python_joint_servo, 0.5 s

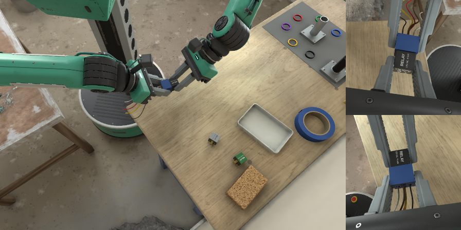R joints 85 -13 -90 82 -73 50 -33, 367 360 951, -36 61 -71, 87 50 0, 32. L joints 55 117 -74 134 135 -40 111, 346 396 950, 36 -61 -70, -86 -51 -1, 27. Torso joints 577. Camera 709 441 1526, -41 -6 -91, -15 99 0
right.servo_j([1.478, -0.228, -1.577, 1.439, -1.271, 0.876, -0.571])
right.gripper.move(0.032)
left.servo_j([0.965, 2.048, -1.296, 2.344, 2.362, -0.697, 1.940])
left.gripper.move(0.027)
torso.move(0.577)

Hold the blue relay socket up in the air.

right.servo_j([1.478, -0.230, -1.576, 1.435, -1.270, 0.878, -0.571])
right.gripper.move(0.001)
left.servo_j([0.966, 2.048, -1.296, 2.344, 2.363, -0.697, 1.939])
left.gripper.move(0.000)
